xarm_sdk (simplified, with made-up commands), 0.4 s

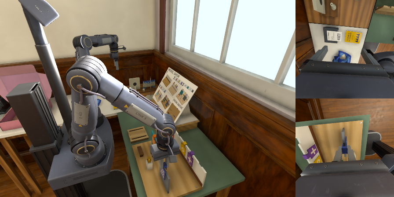R 375 -357 135, 1 1 -100, -100 0 -1, 16. L 312 559 323, 0 0 -100, 0 -100 0, 110. Base. Camera 190 -758 719, 25 83 -49, 95 -31 -3
right.set_servo_cartesian([375.2, -357.4, 135.1, -179.6, 0.4, -90.1])
right.set_gripper_position(125)
left.set_servo_cartesian([311.9, 558.9, 322.8, 180.0, 0.1, 0.0])
left.set_gripper_position(850)
base.move(0.0, 0.0, 0.0)

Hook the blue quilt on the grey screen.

right.set_servo_cartesian([378.0, -357.0, 113.9, -179.7, 1.0, -90.1])
right.set_gripper_position(94)
left.set_servo_cartesian([312.3, 558.9, 322.6, 180.0, 0.1, 0.0])
base.move(0.0, -0.1, 0.0)
